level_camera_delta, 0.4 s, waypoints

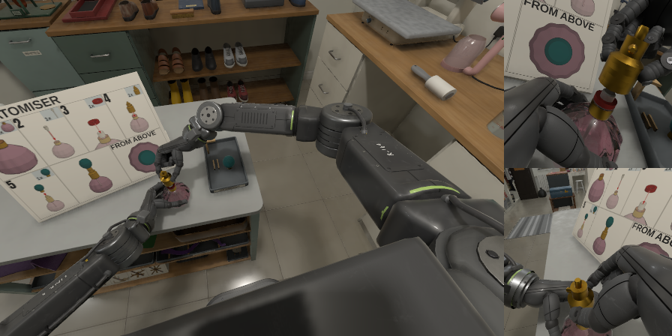R -224 448 288, -21 70 -68, -96 -1 29, 13, tips 13 22 104, 13 57 105, 6 38 53, -9 36 47, -18 35 43. L -223 533 286, 69 47 55, 62 0 -78, 67, tips 14 2 104, 18 -76 106, 4 -80 105, -10 -79 102, -23 -75 92. Base. Camera 568, 0 82 57, 100 0 0

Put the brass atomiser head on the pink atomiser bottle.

R500507500500500501487t503524491i504476491m500500500r500501499l500500500 L500501500500500500485t497475500i499514500m501508500r501505500l500500500 B500500500
